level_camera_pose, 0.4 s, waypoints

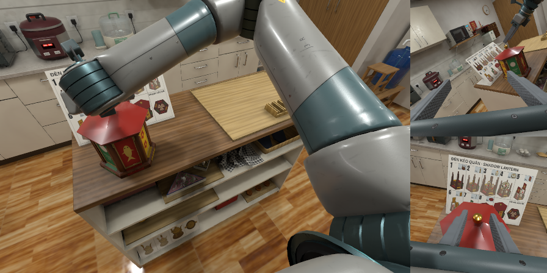R -282 304 451, -41 57 72, 87 0 49, 50. L -609 289 63, 24 7 97, 92 31 -25, 128. Base. Head -28 45. Camera 581, 0 70 71, 100 0 0
R430576363459557572587500549050 L348572266524507597592531475128 B500500500 E500500

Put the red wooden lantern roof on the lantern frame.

R432557359459557572587500549050 L348572266524507597592532475128
